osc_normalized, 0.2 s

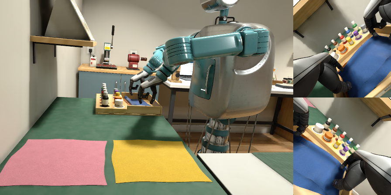R 413 -244 858, 0 3 -100, 100 -3 0, 24, tips 15 19 124, 15 74 125, 6 43 74. L 398 -61 858, 0 -4 -100, -100 3 0, 25, tips 15 -19 124, 15 -74 125, 6 -44 74. Base. Camera 675 1000 1131, -25 -94 -22, -97 23 9

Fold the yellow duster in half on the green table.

[0.014, 0.063, 0.115, 0.000, 0.000, 0.000, 0.47, 0.000, 0.000, 0.000, 0.000, 0.013, 0.000, 0.000, 0.000, 0.000, 0.039, 0.073, 0.113, 0.000, 0.000, 0.000, 0.45, 0.002, 0.008, 0.001, 0.001, -0.009, 0.000, 0.000, 0.000, 0.000, 0.000, 0.000, 0.000]
